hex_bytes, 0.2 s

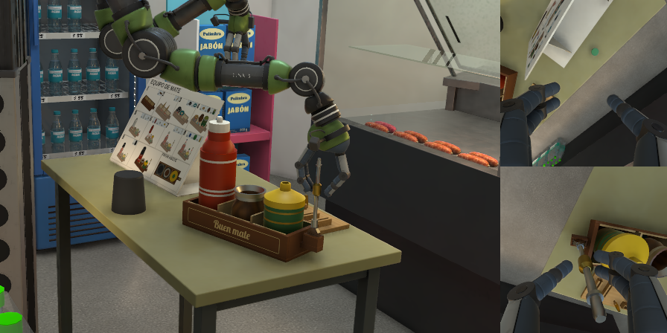R 173 495 1582, -11 99 5, -91 -12 40, 29, tips 0 -24 145, 12 22 146, -12 22 146. L -20 324 2183, 0 100 0, 35 0 94, 64, tips 0 41 146, 12 -40 147, -12 -40 147. Base. Camera 666, 1 28 96, 100 -5 0

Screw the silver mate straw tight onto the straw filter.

8008008007FC8107AAC618008008008008008008008008008008008008008008007DA800800800800800800800800800800800800
